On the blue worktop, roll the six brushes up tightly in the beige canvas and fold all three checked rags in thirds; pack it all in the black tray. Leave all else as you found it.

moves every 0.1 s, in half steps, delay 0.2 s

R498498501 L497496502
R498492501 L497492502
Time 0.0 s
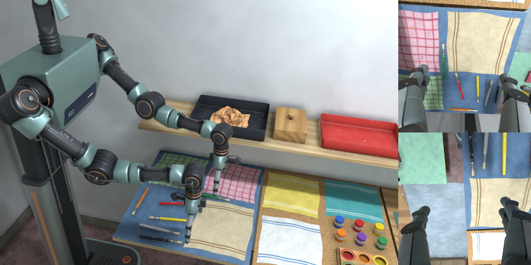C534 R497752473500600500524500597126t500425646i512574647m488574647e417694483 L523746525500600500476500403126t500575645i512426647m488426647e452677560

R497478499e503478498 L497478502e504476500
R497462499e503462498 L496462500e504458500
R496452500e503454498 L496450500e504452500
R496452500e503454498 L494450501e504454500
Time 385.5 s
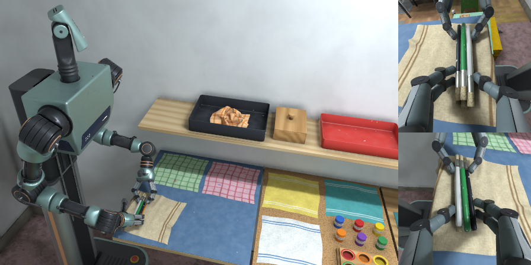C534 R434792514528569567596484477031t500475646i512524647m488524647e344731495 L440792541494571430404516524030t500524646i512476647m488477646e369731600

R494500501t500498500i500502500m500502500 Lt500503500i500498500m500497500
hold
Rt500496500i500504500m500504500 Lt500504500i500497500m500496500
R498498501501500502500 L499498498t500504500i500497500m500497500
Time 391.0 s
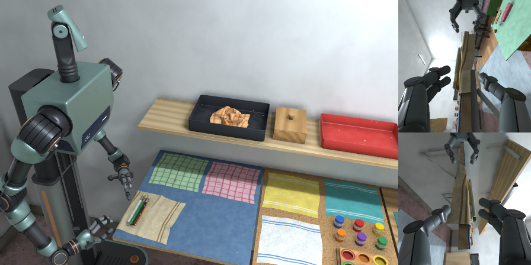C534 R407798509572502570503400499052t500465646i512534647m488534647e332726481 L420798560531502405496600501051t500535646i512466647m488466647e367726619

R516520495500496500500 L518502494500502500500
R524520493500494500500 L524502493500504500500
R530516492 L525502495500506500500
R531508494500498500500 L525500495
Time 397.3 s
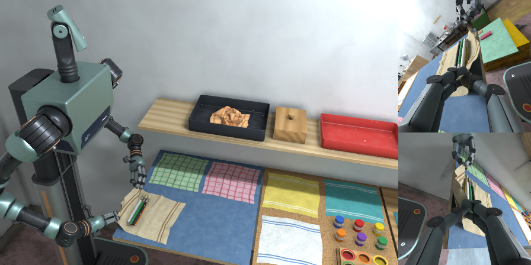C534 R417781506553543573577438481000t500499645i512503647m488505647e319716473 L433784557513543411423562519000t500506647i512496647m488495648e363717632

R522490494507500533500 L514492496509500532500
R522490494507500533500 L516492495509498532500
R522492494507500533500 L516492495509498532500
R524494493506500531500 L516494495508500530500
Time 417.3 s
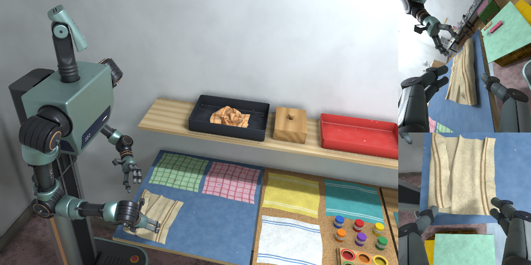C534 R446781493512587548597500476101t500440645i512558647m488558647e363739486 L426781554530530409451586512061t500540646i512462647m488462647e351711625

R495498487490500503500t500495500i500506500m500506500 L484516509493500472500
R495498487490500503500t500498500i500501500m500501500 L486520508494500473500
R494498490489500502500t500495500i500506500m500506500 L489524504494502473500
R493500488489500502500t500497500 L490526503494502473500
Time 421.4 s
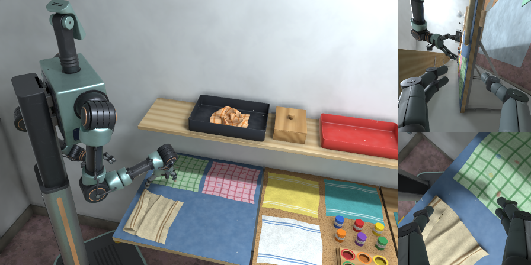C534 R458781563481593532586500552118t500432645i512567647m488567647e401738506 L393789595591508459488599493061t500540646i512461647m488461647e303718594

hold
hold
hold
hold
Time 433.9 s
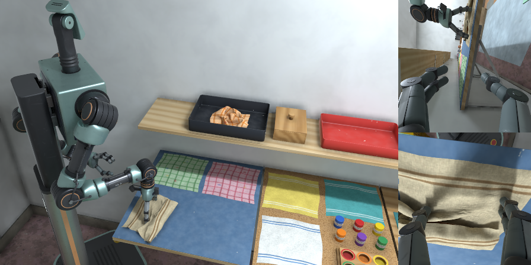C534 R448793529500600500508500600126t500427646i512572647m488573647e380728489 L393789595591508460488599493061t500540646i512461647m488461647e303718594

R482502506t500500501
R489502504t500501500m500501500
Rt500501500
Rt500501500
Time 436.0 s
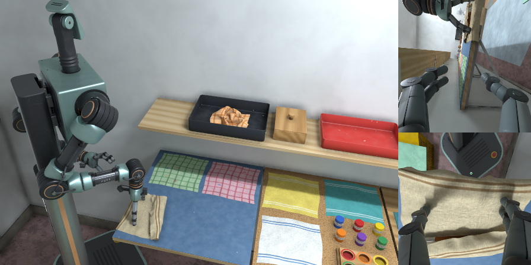C534 R435793527497600500506500600126t500426645i512573646m488574646e367721492 L393789595591508460488599493061t500540646i512461647m488461647e303718594

R488502495
R491502496
R495502499m500497501
R497502499
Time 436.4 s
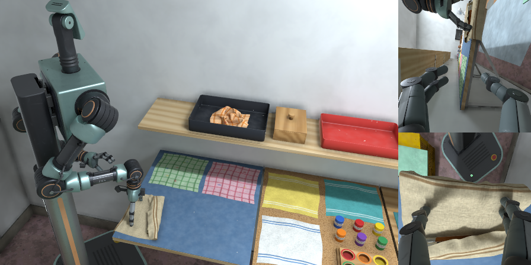C534 R432793526495600500507500600126t500426645i512573646m488574647e366719491 L393789595591508460488599493061t500540646i512461647m488461647e303718594

hold
Rt500501501
hold
Rt500502500
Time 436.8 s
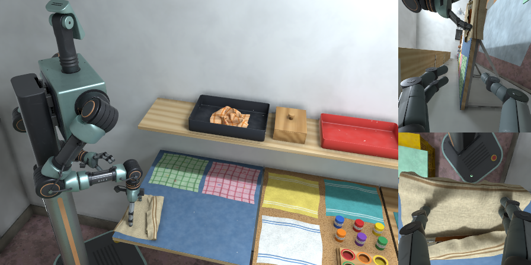C534 R432793526495600500507500600126t500426646i512573646m488573647e366719491 L393789595591508460488599493061t500540646i512461647m488461647e303718594

hold
R502498499t500501500
R506484499507502500500
R511470498514504501500t500501500i500499500
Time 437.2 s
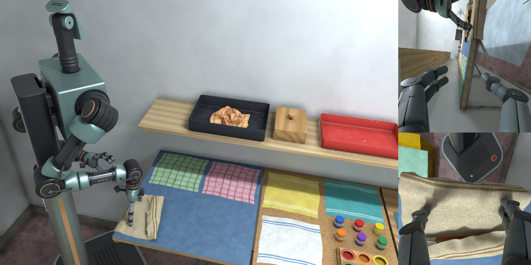C534 R432793526495600500507500600126t500427646i512573646m488572647e366719491 L393789595591508460488599493061t500540646i512461647m488461647e303718594

R511468503522504501500t500506502i500494502m500497501
R510474510526504501500t500510503i500492503m500494502
R508480514529506502500t500503499i500496500m500497499
R508484518532506503500t500501498i500497499
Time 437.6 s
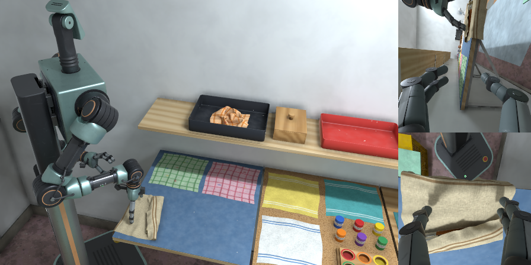C534 R434787528495599515509485598120t500432647i512569648m488569648e373717474 L393789595591508460488599493061t500540646i512461647m488461647e303718594

R509486520534506503500t500499498m500500498
R508486518533506502500t500502499i500497499m500497499
R508486518532506503500t500503500i500496500m500496500
R507488519533506502500t500504500i500495500m500495500
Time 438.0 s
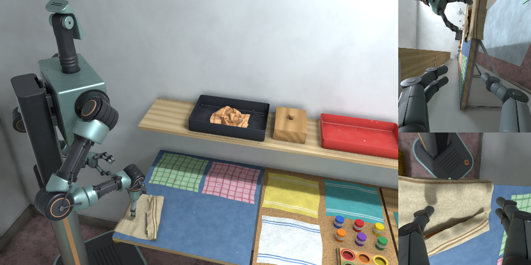C534 R436783532495592538514463592115t500434646i512565647m488566647e386709454 L393789595591508460488599493061t500540646i512461647m488461647e303718594

R505488520533506502500t500503500i500495500m500495500
R502490520532506503500t500503500i500495500m500495500
R495492519532506503500t500502500i500495500m500495500
R489496518533506502500t500507500i500495500m500495500
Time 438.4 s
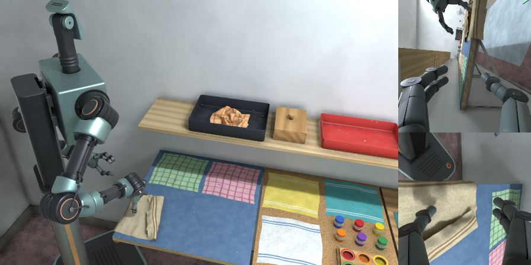C534 R437781537495580559519442580104t500438646i512559647m488560647e395702444 L393789595591508460488599493061t500540646i512461647m488461647e303718594

R481500515532506500500t500503500i500495500m500495500
R477502516531508501500t500507500i500495500m500495500
R473502518532506503500t500502500i500495500m500495500
R473502518532506503500t500507500i500495500m500495500
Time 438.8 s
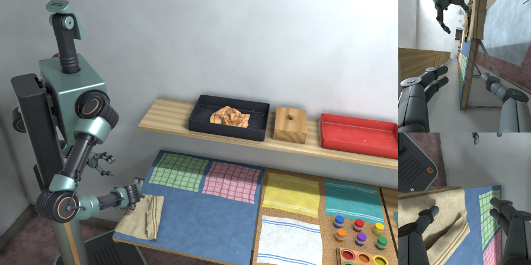C534 R433780540498564577523425562094t500443646i512553647m488554647e390700445 L393789595591508460488599493061t500540646i512461647m488461647e303718594

R473502518532506503500t500502500i500495500m500495500
R475502517533506502500t500507500i500495500m500495500
R476502519532506500500t500502500i500495500m500495500
R478500518528504500500t500507500i500495500m500495500
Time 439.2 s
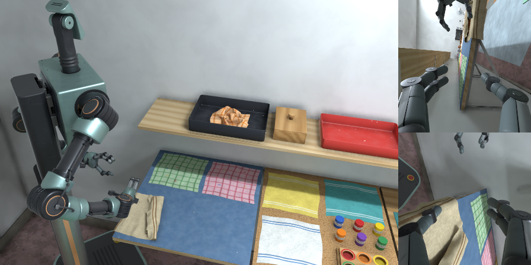C534 R427781544501544590527413542083t500448646i512548647m488549647e381704452 L393789595591508460488599493061t500540646i512461647m488461647e303718594

R480500514526504501500t500502500i500495500m500495500
R484502512522504501500t500507500i500495500m500495500
R487502510517502502500t500507500i500495500m500495500
R491500508512502500500t500503500i500497500m500496500
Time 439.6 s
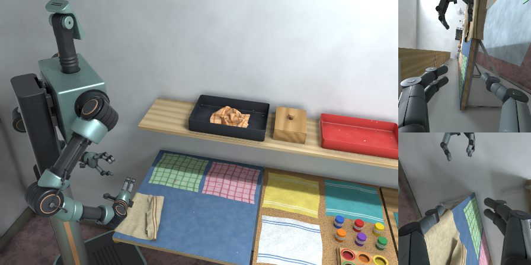C534 R422781547505525597529407523072t500453646i512542647m488543647e376708460 L393789595591508460488599493061t500540646i512461647m488461647e303718594

Rt500504500
Ri500497500m500497500
Rt500508499i500493500m500494500
Rt500502500i500498500m500498500
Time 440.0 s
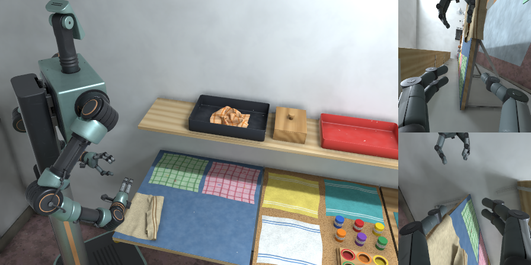C534 R421780548506520598529406518063t500459646i512539647m488539647e375709462 L393789595591508460488599493061t500540646i512461647m488461647e303718594

Rt500499500i500502500m500501500
hold
hold
R501500502i500501500
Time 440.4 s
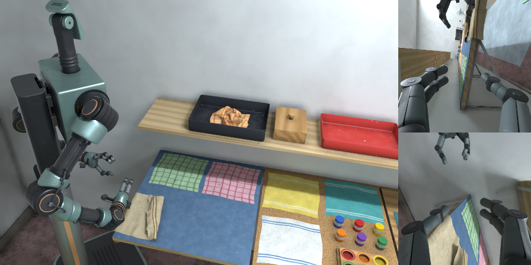C534 R421780548506520598529406518060t500461646i512538647m488538647e375709462 L393789595591508460488599493061t500540646i512461647m488461647e303718594

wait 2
R503500501
B500500497
B500499489
B500498477
B501497465
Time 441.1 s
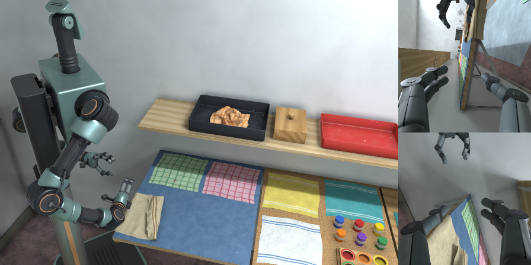C534 R421781548506520598529406518061t500460646i512539647m488538647e374709462 L393789595591508459488599493061t500540646i512461647m488461647e303718595

B501496455
R501498502501500502500 B501495447
B501495438
R502500499 B501494433
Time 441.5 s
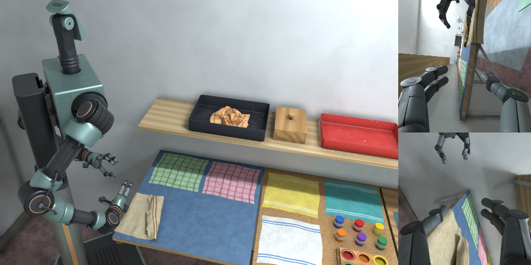C534 R422781541517520596531406514061t500460646i512539647m488538647e363709461 L399789591586508449487599494061t500540646i512461647m488461647e311718602

B501494427
B500493423
B500493422
B501493422
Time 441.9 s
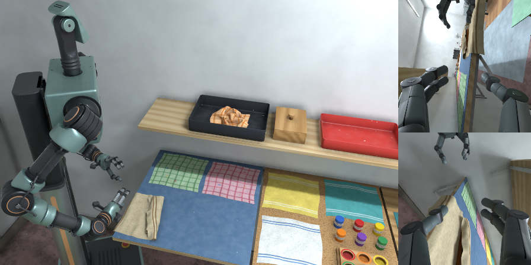C534 R420781529537520591534406507061t500460646i512539647m488538647e346709462 L408789582573508432486599497061t500540646i512461647m488461647e325718611

B501494424
B501494428
B501495433
B501495441
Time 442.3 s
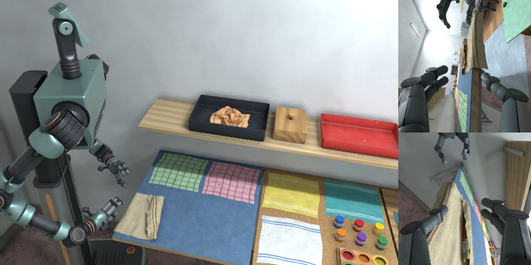C534 R415781515557520580534406499061t500460646i512539647m488538647e328709468 L416789570556508417486599500061t500540646i512461647m488461647e341718618

B501496449
B500496459
B500497469
B500498480
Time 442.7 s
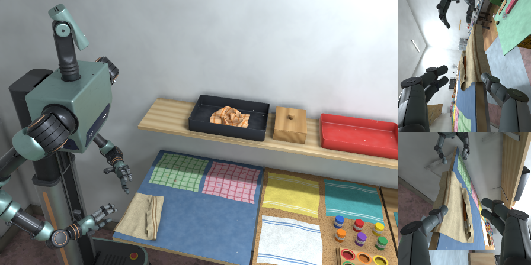C534 R410781507570520569534406493061t500460646i512539647m488538647e316709475 L420789560541508409486599503061t500540646i512461647m488461647e353718620

B501500492
hold
hold
hold
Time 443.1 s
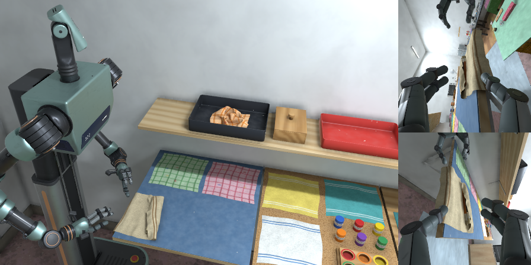C534 R408781504573520565533406491061t500460646i512539647m488538647e314709476 L421789557536508407487599503061t500540646i512461647m488461647e356718621

hold
R499512498498498492500t500501500i500499500m500499500 L497506499499502498500i500501500m500501500
R497526499496498481500 L496512498499504494500t500499500
R497530499495496480500t500504500i500497500m500497500 L496514498499504494500t500496500i500503500m500503500
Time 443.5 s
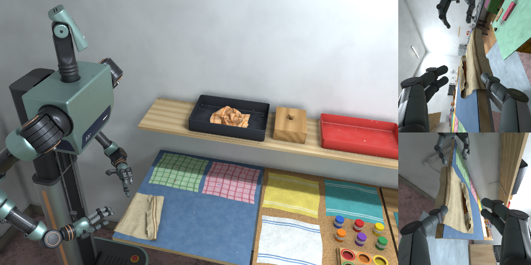C534 R408781504573520565533406492061t500460646i512539647m488538647e315710476 L421789557536508407487599503061t500540646i512461647m488461647e357719621

R499528498496496481500t500502500i500498500m500498500 L497514499497504495500t500498500i500502500m500502500
R499530498497496483500t500504500i500497500m500497500 L497514499497504495500t500496499i500504499m500503499
R498530501496498486500t500501500i500499500m500499500 L500514500500502496500t500499500i500501500m500501500
R498530501496498489500i500499500 L500516500500502496500
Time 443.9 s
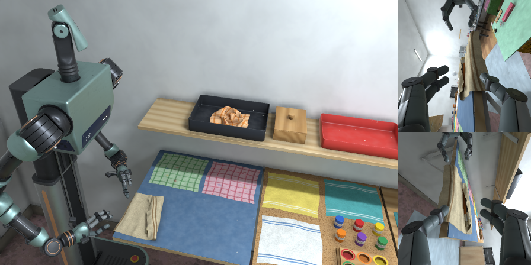C534 R407787504574510567518402495057t500462646i512537647m488536647e321717478 L419792557533504406492600502057t500537646i512463647m488463647e360722619

R500528500498496489500t500501500 L500516500500502496500t500499500i500500501
R500528500498496489500i500499500m500499500 L500516500t500499500i500501500m500501500
R500528500497496490500 L502518499499502498500m500501500
R500526500498496492500t500504500i500497500m500497500 L502516499498502497500t500496499i500503499m500503499
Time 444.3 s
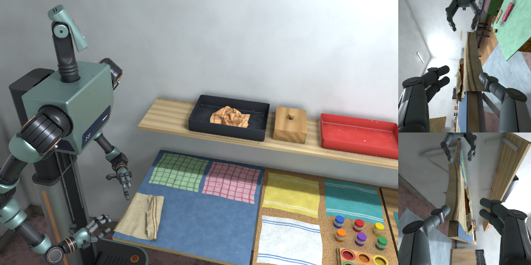C534 R407794504573505568509400497055t500464646i512536647m488536647e328723478 L419795557532503405495600502055t500536646i512464647m488464647e363724618

R500526500499496494500t500501500i500498500m500499500 L503516501t500499500i500501500m500501500
R502516499i500499500 L503510501m500501500
Lt500502500
Rt500499500 Lt500501500
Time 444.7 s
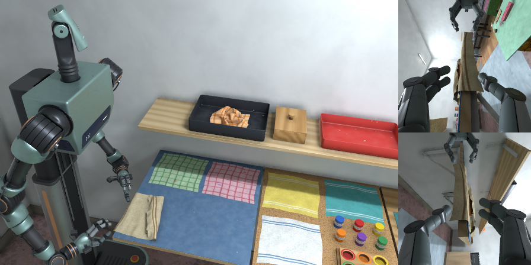C534 R406799504572501570503400499051t500466646i512534647m488534647e333727477 L419799557532502405497600501051t500534645i512466646m488466646e367727616

hold
L500502500500502500500
R510504501500498500500 L508510498
R520506502500496500500 L517518497500504500500
